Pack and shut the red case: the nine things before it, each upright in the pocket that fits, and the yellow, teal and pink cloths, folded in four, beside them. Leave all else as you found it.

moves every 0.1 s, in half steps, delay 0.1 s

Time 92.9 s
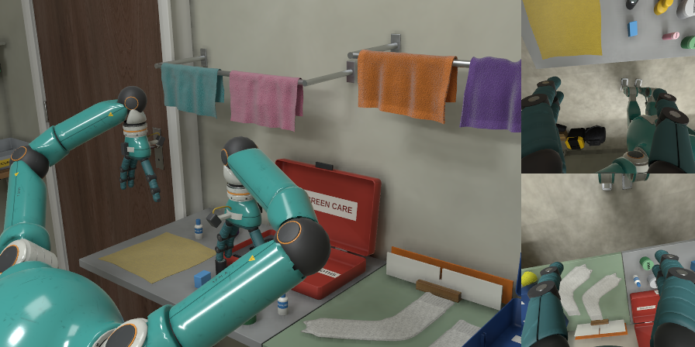C518 R488647562500600500436500577126t500425646i512574647m488574647e513608495 L418637657500600500565500424126t500575645i512426647m488426647e353613644

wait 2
R500502500 L500502500
Re501494497 Le496494500
Re501488497 Le494488501
Re501486497 Le493486499
Re503486496 Le493484499
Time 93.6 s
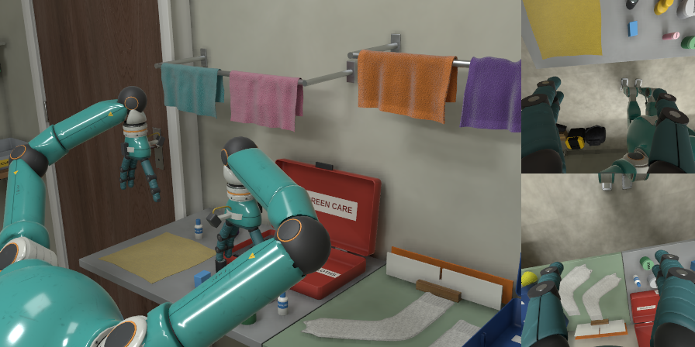C518 R488647562500600500436500577126t500425646i512574647m488574647e513607495 L418637657500600500565500424126t500575645i512426647m488426647e353612644

Re503482496 L501502502e491480500
Re502478495 Le490476498
R500504500e502476495 Le488474499
Re502474495 L500502500e488472499
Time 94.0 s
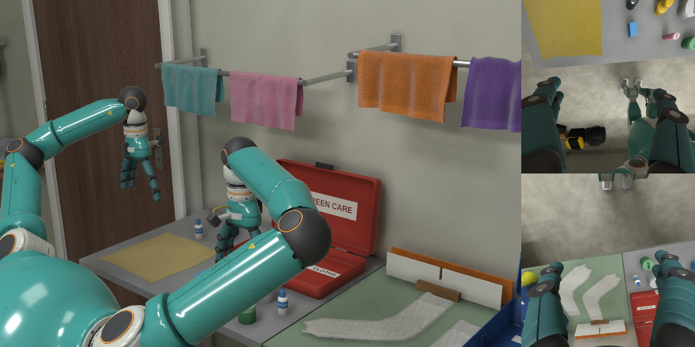C518 R488647563500600500436500577126t500425646i512574647m488574647e514603494 L418637657500600500565500424126t500575645i512426647m488426647e351608644

Re500470496 Le487468497
R501502502e500470496 Le489466496
Re499470498 L500502500e489464496
R500502500e498468496 Le491462496
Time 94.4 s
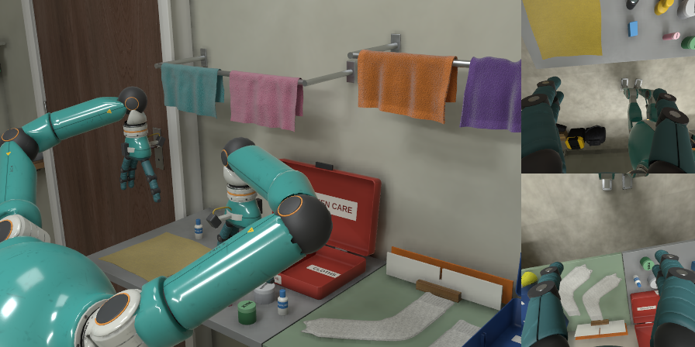C518 R488647563500600500436500577126t500425646i512574647m488574647e514597493 L418638657500600500565500424126t500575645i512426647m488426647e348601643

Re498468496 Le491460496
Re496466497 Le493456495
Re495464498 L501502502e494452492
Re493466499 Le496452493
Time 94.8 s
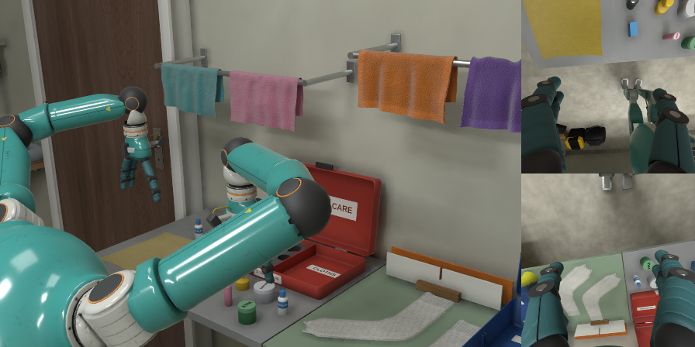C518 R488647563500600500436500577126t500425646i512574647m488574647e513589492 L418638657500600500565500424126t500575645i512426647m488426647e346592642

Re491462500 Le497448490
Re487460500 Le501444488
R500500500e484462499 L500500500e503444487
Re484466499 Le504452487
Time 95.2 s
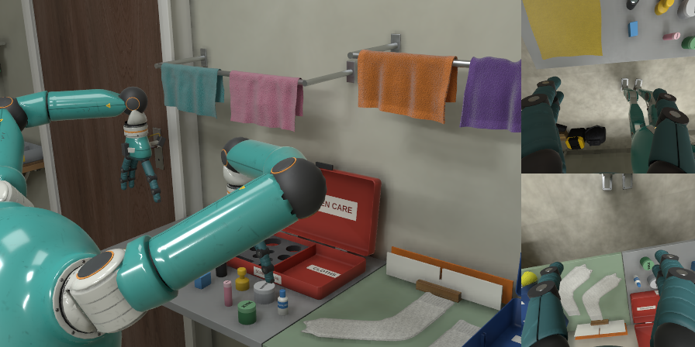C518 R488647562500600500436500577126t500425646i512574647m488574647e511581492 L418638657500600499565500424126t500575645i512426647m488426647e346580640

Re484472499 Le505460488
R500502500e487482500 L499502498e504470491
Re485478497 L500492500e500472487
R499502498e489486501 Le504480491
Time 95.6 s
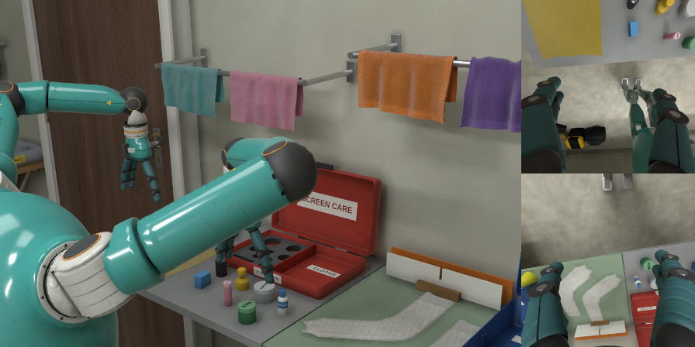C518 R488647563500600500436500577126t500425646i512574647m488574647e507574492 L418637657500600499565500424126t500575645i512426647m488426647e347571637

R500498500e493490499 L500498500
Re494490496 L502492499502500499500
hold
hold
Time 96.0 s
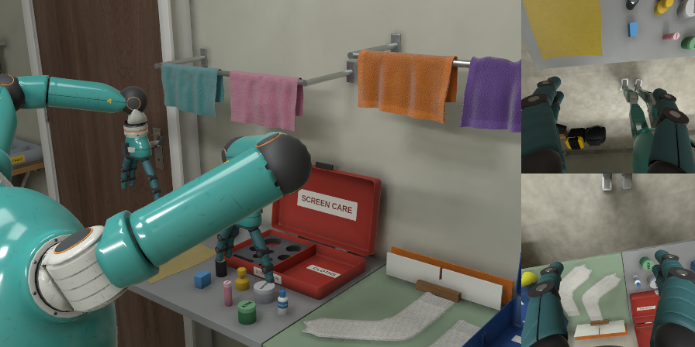C518 R488647563500600500436500577126t500425646i512574647m488574647e506572492 L418637657500600500565500424126t500575645i512426647m488426647e348568636

hold
hold
hold
L499500498t500499500i500501500m500501500
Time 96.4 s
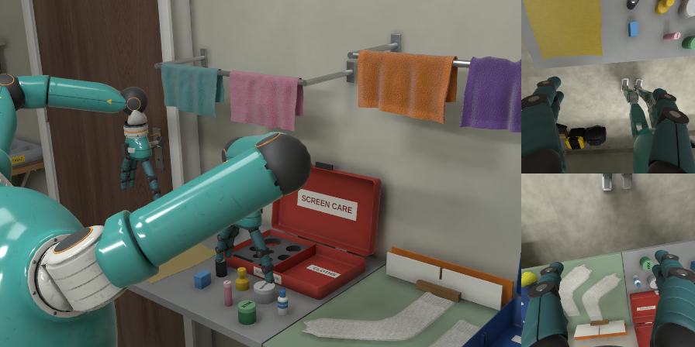C518 R488647563500600500436500577126t500425646i512574647m488574647e506572492 L418638657500600500565500424126t500575645i512426647m488426647e348568636

L502506495500496500500t500497500i500503500m500503500
L501514488500494500500t500494502i500505502m500505502
L503520483502492499500t500497500i500503500m500503500
L502522481502490499500t500497501i500502501m500502501
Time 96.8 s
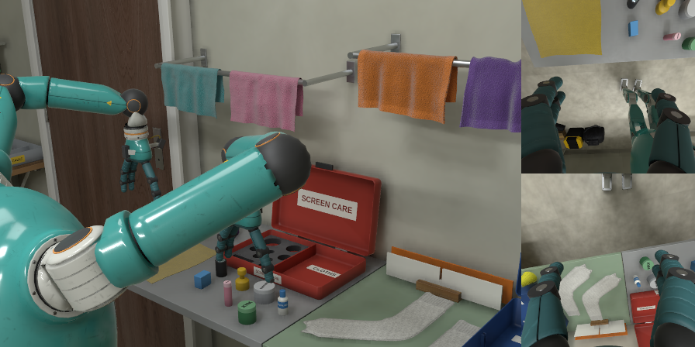C518 R488647563500600500436500577126t500425646i512574647m488574647e506572492 L418639656500600500566500425126t500573646i512428647m488428647e348568636

L501524479500490500500t500491503i500507502m500507502
L503526479499490498500t500497499i500503499m500503499
L503526479499488498500
L503524479500488500500i500500498m500500498
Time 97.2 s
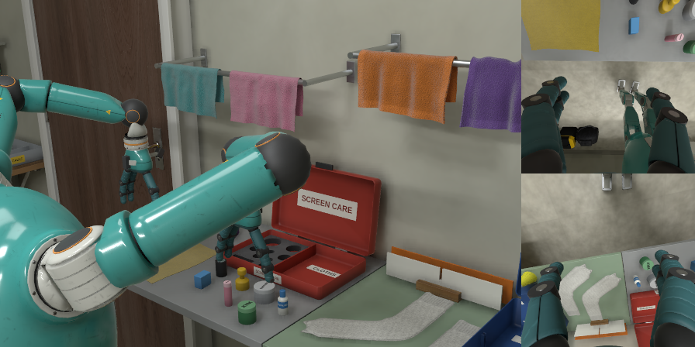C518 R488647563500600500436500577126t500425646i512574647m488574647e506572492 L419645651500600500572500431113t500565648i512435648m488435648e348569636

L503524479500490500500t500499499i500503499m500503499
L503526479500490500500t500497500i500504500m500504500
L503526480500490500500t500495500i500505500m500505500
L501524479500490500500i500505500m500505500
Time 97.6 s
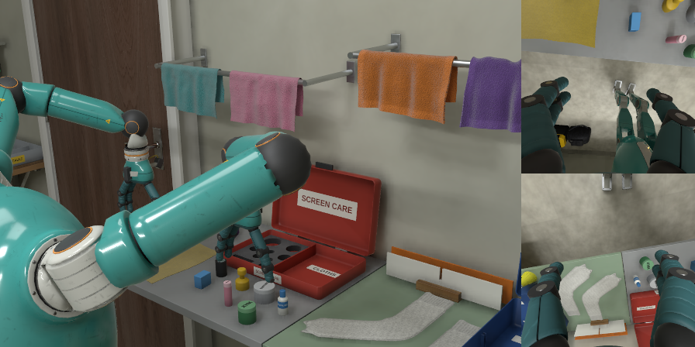C518 R488647563500600500436500577126t500425646i512574647m488574647e506572492 L419651646500600500578500437110t500565646i512437647m488437647e349569637

L501524479502488499500t500497500i500505500m500505500
L503526479500488500500t500498500i500505500m500505500e511496499
L503526480499490498500t500494500i500505500m500505500
L503526480499490498500t500497500i500505500m500505500
